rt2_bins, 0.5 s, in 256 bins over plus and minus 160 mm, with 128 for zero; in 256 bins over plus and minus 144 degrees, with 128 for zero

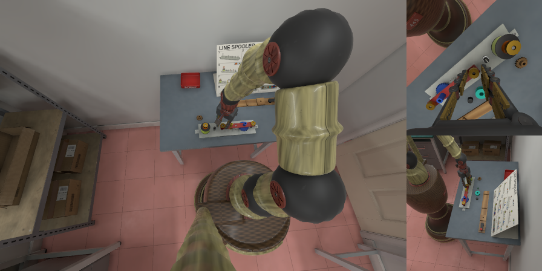R 413 61 75, 0 0 -100, 57 82 0, 35. Camera 32 190 904, 36 -2 -93, -4 -100 0

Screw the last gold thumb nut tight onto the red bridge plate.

0 128 128 128 128 128 184 188
